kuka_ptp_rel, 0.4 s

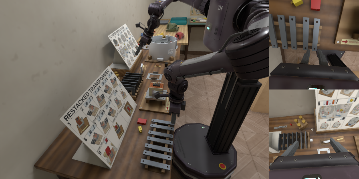R joints 116 60 -122 123 -68 -24 -15, 501 -272 245, 48 -13 -87, -27 -96 0, 110. L joints 89 56 -124 118 -58 -16 -49, 346 232 60, 0 0 -100, -28 -96 1, 28. Torso joints 787. Base. Camera 514 775 629, 3 -82 -57, -100 0 -6

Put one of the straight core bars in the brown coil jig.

R: PTP_REL {A1 -0.05, A2 -0.04, A3 -0.01, A4 -0.14, A5 0.07, A6 0.04, A7 -0.09}
L: PTP_REL {A1 -1.35, A2 -0.82, A3 -0.26, A4 -1.27, A5 1.28, A6 -0.55, A7 -0.58}
